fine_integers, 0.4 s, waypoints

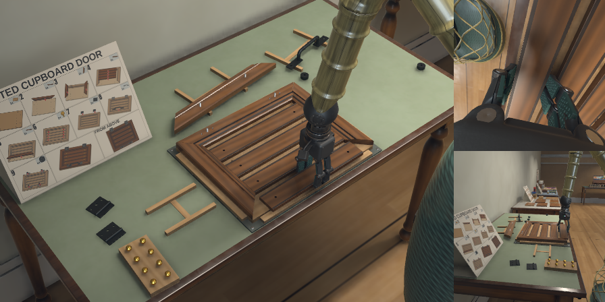R 541 -139 38, 0 -2 -100, 97 -24 0, 56. Base. Camera -38 1002 1361, 43 -56 -70, -79 -62 1
54072,-13930,3760,24658,19236,-227,5607,0,0,0

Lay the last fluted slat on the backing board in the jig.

54020,-14126,3235,24730,19291,46,4420,-4,0,-4
